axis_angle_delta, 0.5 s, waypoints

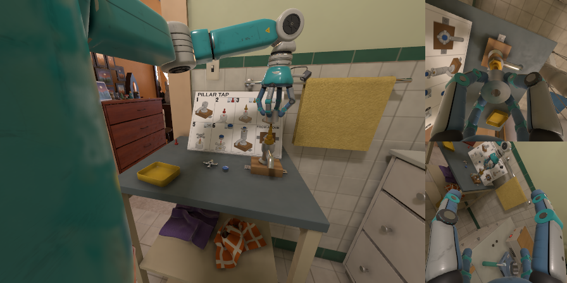R 383 -350 473, 42 82 -40, 91 -41 11, 126, tips 0 -73 123, 72 0 123, 0 72 123, -72 0 123. L 541 331 204, -1 0 -100, 26 -97 0, 36, tips 0 25 122, 25 0 123, 0 -25 123, -24 0 123. Head 55 19. Camera 131 76 267, 55 77 -33, 81 -58 0

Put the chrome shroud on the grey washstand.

right position: -0.1 0.0 0.0
left position: -10.1 1.9 -1.3; rotation: 0.02 -0.10 -0.99 10.0; gripper: 2.1; thumb: 0.0 -1.5 -0.6; index: -2.3 0.0 -1.0; middle: 0.0 2.3 -1.1; ring: 2.2 0.0 -1.0
